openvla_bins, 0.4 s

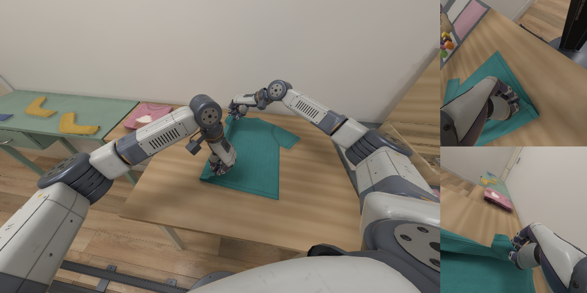R 62 -130 702, -29 60 74, -81 -57 15, 0, tips 16 43 122, 22 58 125, 4 57 124, -13 53 122, -28 55 109. L -17 79 537, -35 57 74, -89 -45 -7, 0, tips 17 -45 123, 22 -56 127, 4 -51 124, -12 -48 122, -28 -50 109. Base. Head -18 46. Camera 493, 0 -69 -72

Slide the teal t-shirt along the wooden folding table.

138 134 130 130 124 132 0 128 128 128 128 128 128 128 128 128 128 128 128 128 128 128 139 132 127 129 124 132 0 128 128 128 128 128 128 128 128 128 128 128 128 128 128 128 128 128 128 128 128
